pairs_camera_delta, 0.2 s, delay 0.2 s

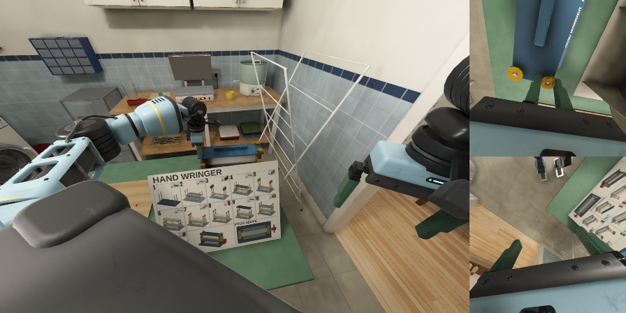R 246 97 266, 0 77 64, -89 -29 35, 110. L -155 -16 704, -3 77 64, 16 63 -76, 25. Base. Head 27 40. Camera 1438, 0 -77 -64

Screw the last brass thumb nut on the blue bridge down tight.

R: position x=+1 y=+0 z=+0 | L: position x=+3 y=-1 z=+1 rotation rx=-1.2 ry=+38.2 rz=+30.9 grip=-8 | base forward=+0 left=+0 turn_left=+0.0
